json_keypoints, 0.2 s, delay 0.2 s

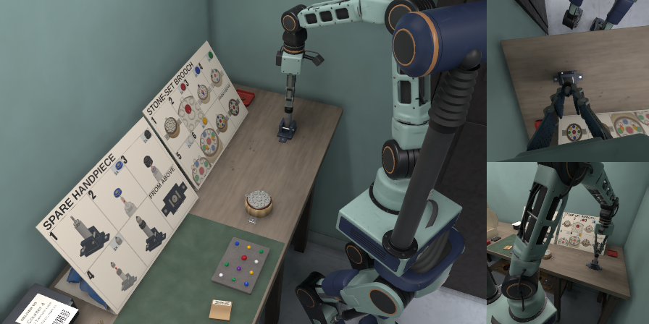R 483 -22 995, 0 0 -100, -61 79 0, 19. Camera -383 925 1914, 55 -47 -69, -66 -76 0
{"arm": {"points": [482.5, -22.3, 1115.0, 494.6, -37.3, 995.0, 471.2, -6.6, 995.0]}}

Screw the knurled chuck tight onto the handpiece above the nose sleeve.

{"arm": {"points": [483.8, -22.3, 1114.0, 482.0, -31.5, 994.0, 486.7, -12.0, 994.1]}}
